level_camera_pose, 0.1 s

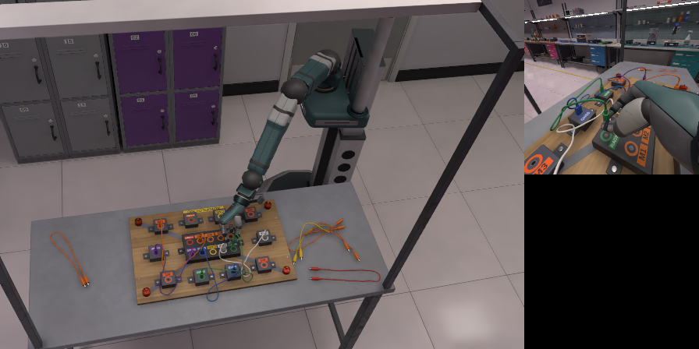R 66 1758 1125, 20 74 -64, -93 -5 -36, 1, tips 13 35 124, 16 58 125, 7 44 65. Base. Camera 1846, 8 77 63, 100 -10 0
R516939531520574436407495464001t500500500i500500500m500500500 B500500500

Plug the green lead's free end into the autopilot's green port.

R516940531520574436407495464000t501505499i501495498
